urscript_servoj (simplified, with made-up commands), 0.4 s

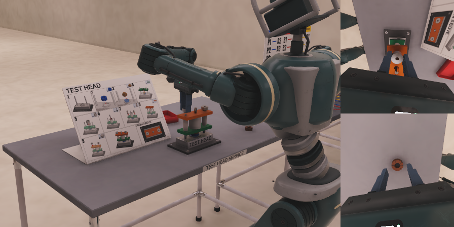R joints 98 64 -114 110 -92 74 -45, 417 -312 50, 0 0 -100, -100 1 0, 49. L joints 107 23 -103 95 105 -83 148, 456 61 169, 0 0 -100, 98 -20 0, 28. Torso joints 375. Base. Camera -645 1149 628, 71 -64 -30, -67 -74 0
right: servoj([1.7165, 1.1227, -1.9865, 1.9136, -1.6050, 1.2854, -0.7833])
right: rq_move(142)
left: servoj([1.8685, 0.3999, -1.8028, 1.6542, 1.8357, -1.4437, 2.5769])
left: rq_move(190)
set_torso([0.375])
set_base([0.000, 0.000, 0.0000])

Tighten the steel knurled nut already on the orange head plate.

right: servoj([1.7033, 1.1184, -1.9902, 1.9085, -1.6141, 1.2719, -0.7815])
left: servoj([1.8711, 0.3974, -1.8145, 1.6560, 1.8385, -1.4320, 2.7757])
left: rq_move(255)
set_base([0.000, 0.000, 0.0001])
